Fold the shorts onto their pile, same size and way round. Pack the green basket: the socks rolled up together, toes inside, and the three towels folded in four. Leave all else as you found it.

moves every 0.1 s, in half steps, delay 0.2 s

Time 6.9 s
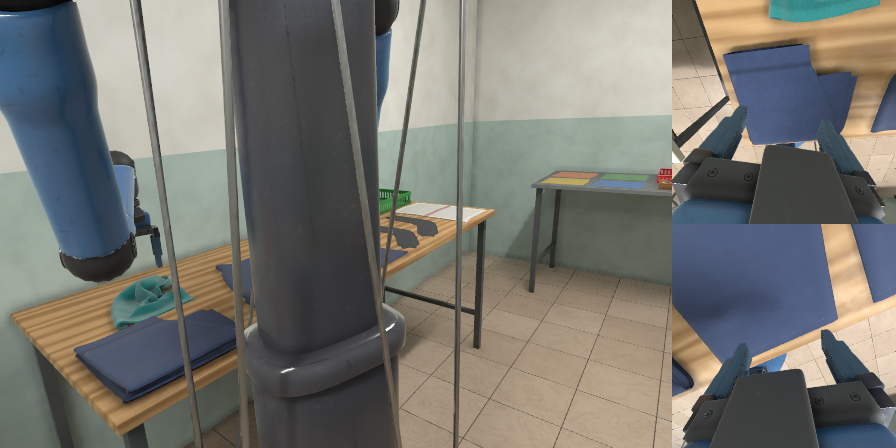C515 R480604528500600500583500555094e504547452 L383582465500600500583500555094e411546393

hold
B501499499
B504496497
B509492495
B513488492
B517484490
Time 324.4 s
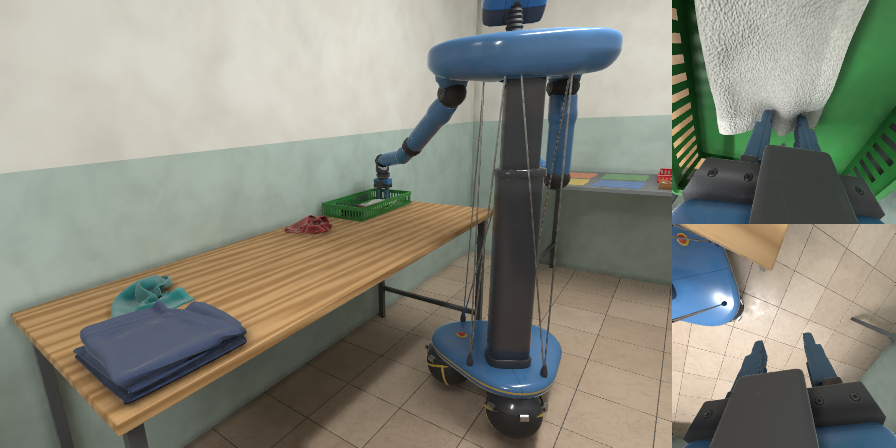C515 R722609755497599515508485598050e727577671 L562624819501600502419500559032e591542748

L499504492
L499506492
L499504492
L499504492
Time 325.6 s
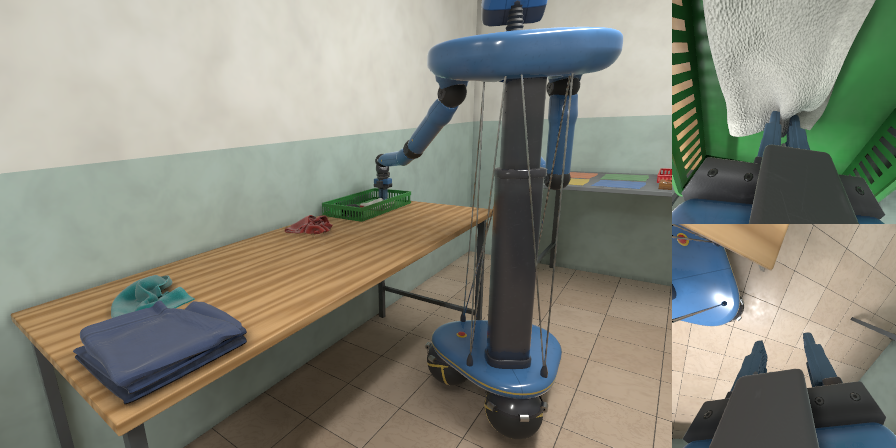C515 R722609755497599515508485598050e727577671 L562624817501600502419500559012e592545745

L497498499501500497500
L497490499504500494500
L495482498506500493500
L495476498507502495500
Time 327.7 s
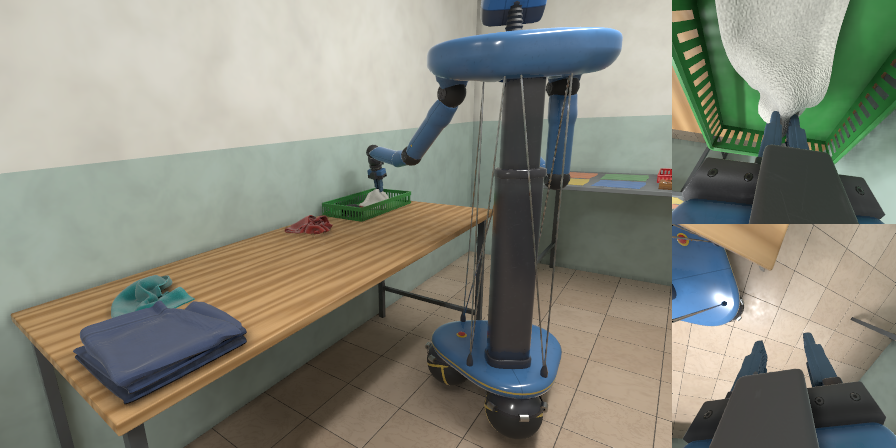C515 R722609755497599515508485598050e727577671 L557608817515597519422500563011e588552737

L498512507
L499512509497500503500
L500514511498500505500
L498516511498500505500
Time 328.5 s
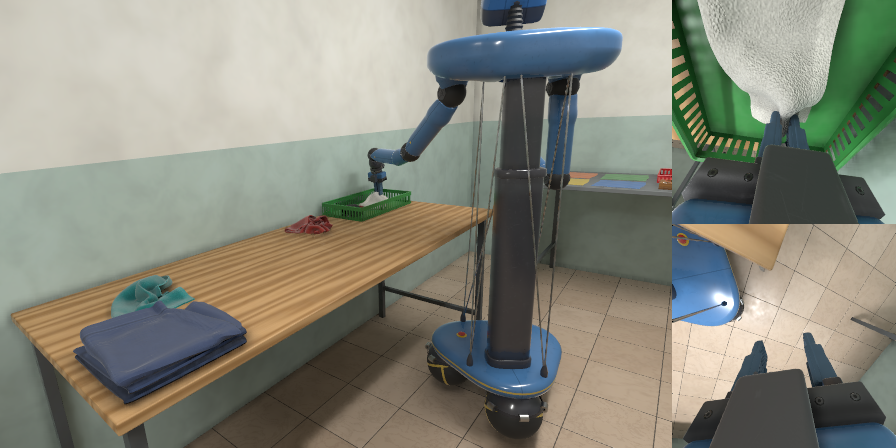C515 R722609755497599515508485598050e727577671 L556614821509598516422498562011e588547742

L499504503499500503500
hold
hold
hold
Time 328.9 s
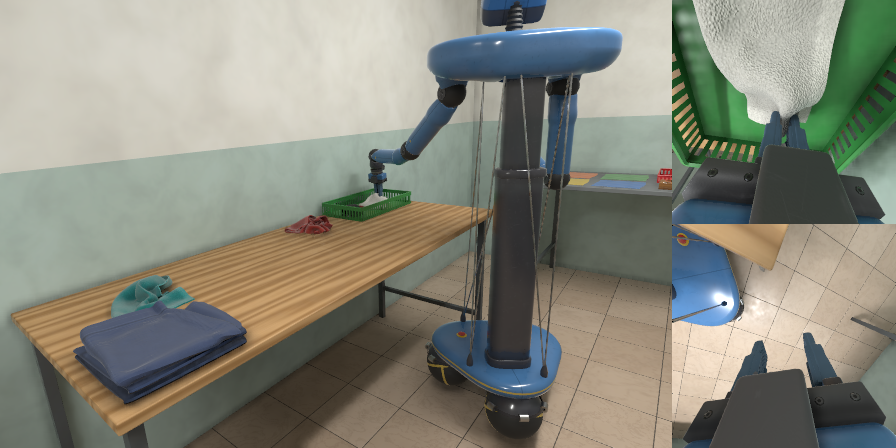C515 R722609755497599515508485598050e727577671 L556616822507599515421497562011e588546743

hold
L500498500500500500505
hold
L501498502500500500513
L500496500
L500494500500500500521
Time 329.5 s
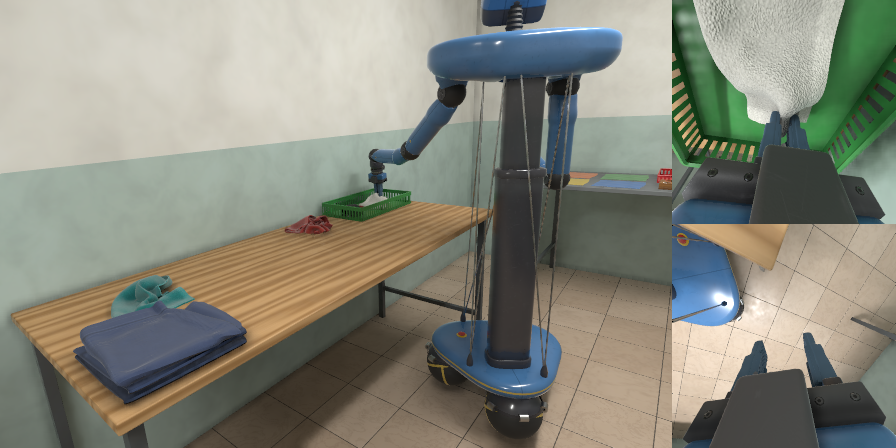C515 R722609755497599515508485598050e727577671 L556615822507599515421497561021e588546743

L499492498
L501490497500500500527
L503488497
L506484498501500502512
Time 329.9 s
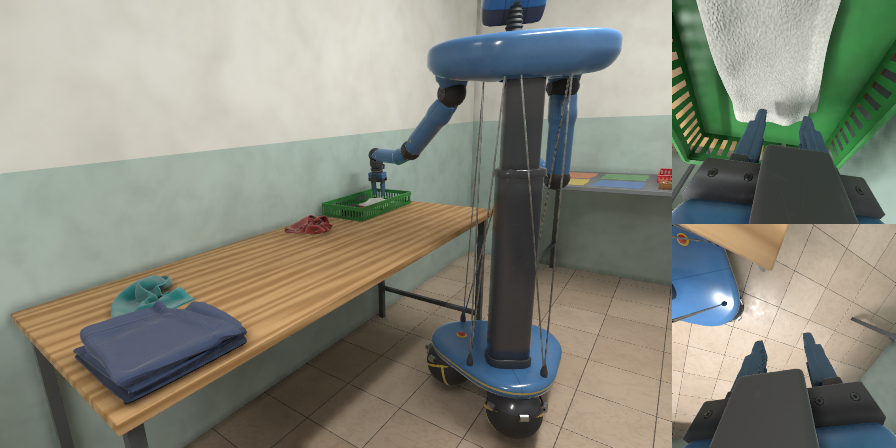C515 R722609755497599515508485598050e727577671 L556614822507599515421496561052e588546743

L507480497499500503500
L510478498498500505505
L513478500496500508500
L516480498495500510506
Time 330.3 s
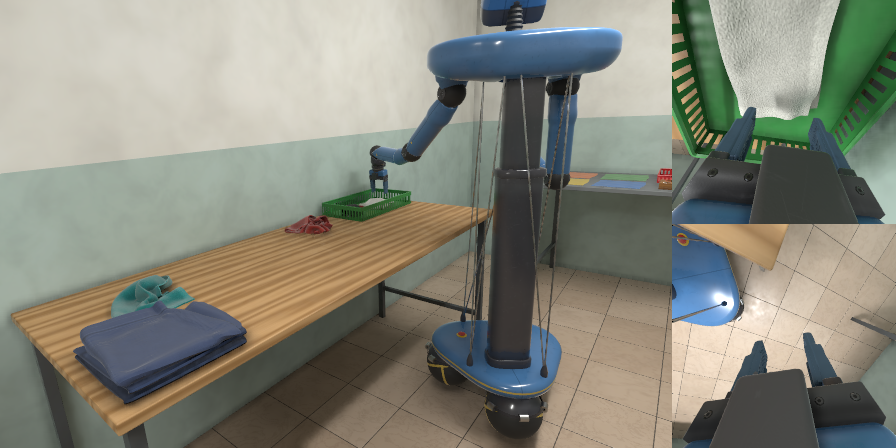C515 R722609755497599515508485598050e727577671 L557610821505599514421495561076e589548742

L518480497496500512500
L518484497494502513504
L517492500494502513500
L518496502494500513500
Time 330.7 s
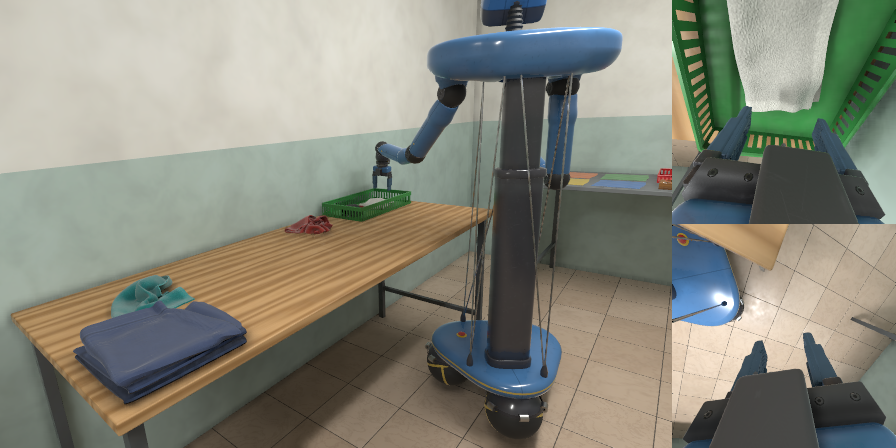C515 R722609755497599515508485598050e727577671 L561606821497599511422491562086e594550741

L517500500492500514500
L518500502492500512503
L516498503493500511500
L513498501495500508500
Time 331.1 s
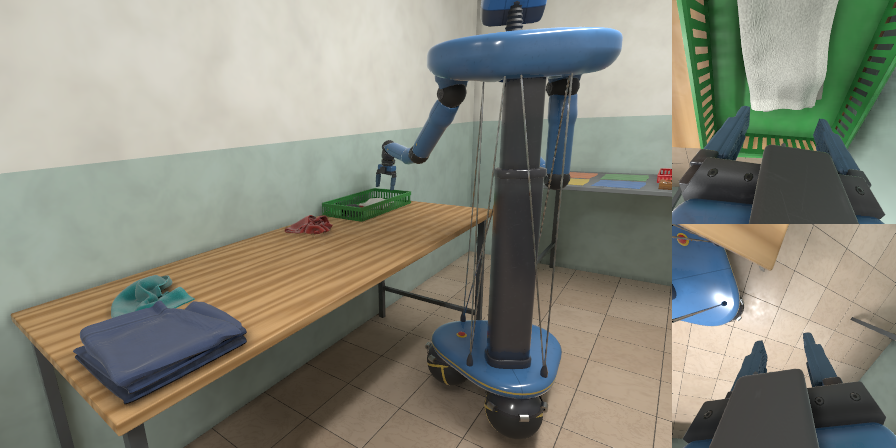C515 R722609755497599515508485598050e727577671 L565605821486599505423486563090e599551743

L509500501496500506500
L504500500
hold
hold
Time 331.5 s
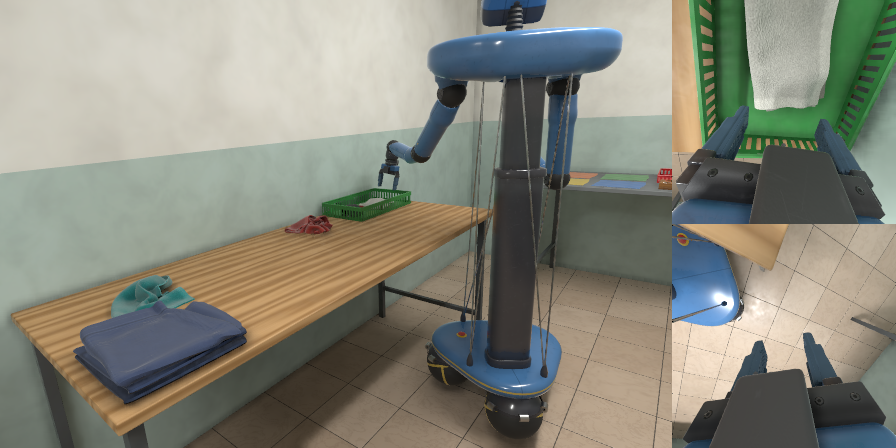C515 R722609755497599515508485598050e727577671 L567605822482598502424484563090e601550744

L494498496500500500497
L489496493502500499491
L482496492504500499500
L474496488505500496483
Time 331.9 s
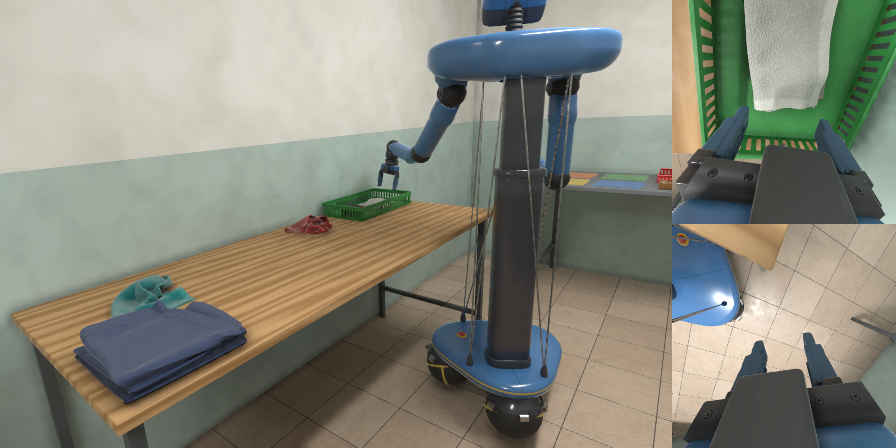C515 R722609755497599515508485598050e727577671 L566605821482598502424484563090e601550744

L469494486505500496500
L466494483505500496491
L464494484507500495500
L464494484507500495491
